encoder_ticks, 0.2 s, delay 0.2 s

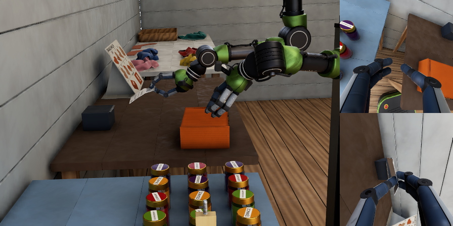R joints 10 -11 100 -6 -51 10, 579 -338 945, 93 -30 -20, 19 -6 98, 0, tips 0 -5 145, 12 7 146, -12 8 146. L joints 10 -7 107 62 -87 60, 525 143 975, 58 -31 -75, -23 -95 21, 18, tips 0 18 145, 12 -17 146, -12 -18 146. Torso joints 738. Base. Camera 975 1344 1326, -25 -93 -27, -96 27 -5
2164,1926,3181,1976,1469,2160,0,0,-5,145,12,7,146,-12,8,146,2161,1970,3271,2758,1063,2725,18,0,18,145,12,-17,146,-12,-18,146,738,0,0,2048

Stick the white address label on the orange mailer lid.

1869,1779,3319,1761,1355,2537,0,0,6,140,12,-3,143,-12,-1,142,2043,2005,3223,2602,904,2264,10,0,12,143,12,-11,145,-12,-13,145,738,0,0,2048
